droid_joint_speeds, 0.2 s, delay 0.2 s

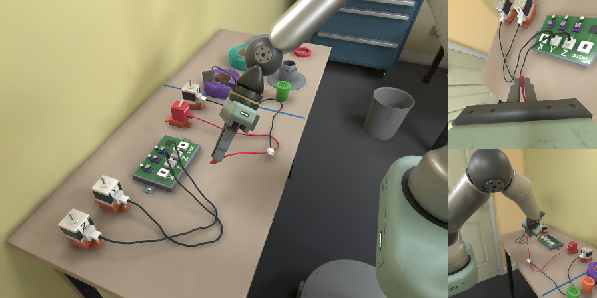R joints 62 53 67 124 -20 22 -18, 491 65 107, 20 61 -77, 48 -75 -46, 10. Torso joints 514. Camera 300 488 578, 28 -66 -70, -92 -38 -1

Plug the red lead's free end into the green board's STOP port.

[-0.39, -0.09, -0.46, -0.67, 0.59, 0.66, 1.15, 1.00, -0.004]
